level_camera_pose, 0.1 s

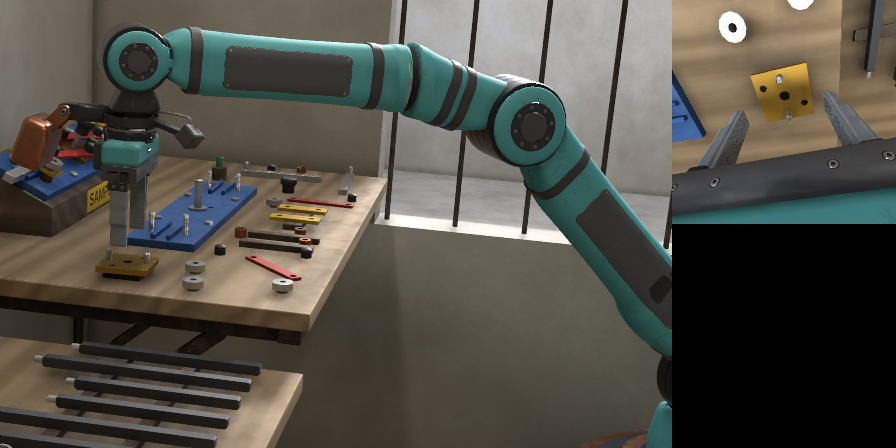R -247 383 1424, -1 100 0, -9 0 -100, 82. Camera 447, 2 24 97, 100 -7 0
R438596606499600500491500400082

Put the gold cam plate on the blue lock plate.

R439596606
